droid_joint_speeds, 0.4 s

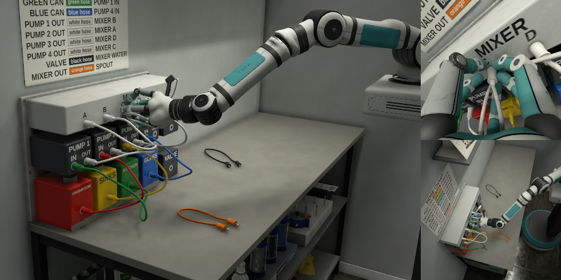R joints -50 74 53 -114 50 -48, 759 553 301, 99 7 -15, -15 -2 -99, 26, tips 0 -23 145, 19 -8 145, 14 10 143, -2 23 143, -20 -6 145. Torso joints 878. Base. Camera -112 1666 641, 45 -84 -29, -88 -48 3

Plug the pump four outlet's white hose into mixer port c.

[0.00, 0.01, -0.02, 0.03, 0.00, -0.03, 0.66, 0.000, 0.000, 0.000, 0.002, 0.004, 0.001, -0.005, 0.029, 0.002, -0.036, -0.004, 0.003, 0.002, 0.000, 0.000, 0.000, -0.001, 0.000, 0.002]
